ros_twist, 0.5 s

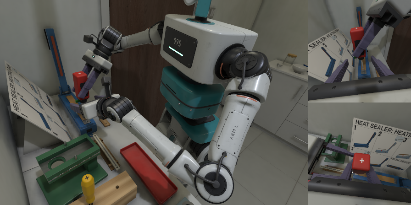R 488 -119 226, 58 21 -79, 34 -94 0, 42. L 471 -88 195, 31 -86 -41, -94 -34 0, 90. Base. Camera 499 519 599, -41 -73 -55, -90 42 12

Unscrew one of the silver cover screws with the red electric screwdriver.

right_twist: {linear: {x: -0.006, y: -0.001, z: -0.041}, angular: {x: 0.00, y: 0.00, z: 0.00}}
right_gripper: {position: 0.032}
left_twist: {linear: {x: -0.018, y: 0.035, z: 0.016}, angular: {x: 0.00, y: 0.00, z: 0.00}}
left_gripper: {position: 0.090}
cmd_vel: {linear: {x: 0.000, y: 0.000}, angular: {z: 0.000}}
